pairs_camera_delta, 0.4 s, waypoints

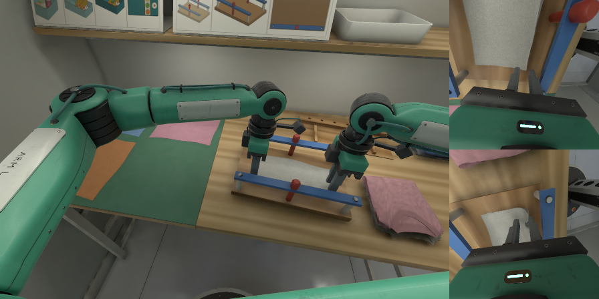R 294 92 522, -4 80 60, -26 57 -78, 20. L 89 54 562, -4 81 59, -25 57 -79, 20. Base. Head -6 46. Camera 515, 0 -69 -72

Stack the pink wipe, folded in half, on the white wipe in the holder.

R: position x=-11 y=-27 z=+7 rotation rx=+2.4 ry=+0.1 rz=-0.1 grip=+5 | L: position x=-11 y=-27 z=+7 rotation rx=+2.4 ry=+0.5 rz=-0.4 grip=+3 | base forward=+0 left=+0 turn_left=+0.0 | head pan=+0.1 tilt=+0.0
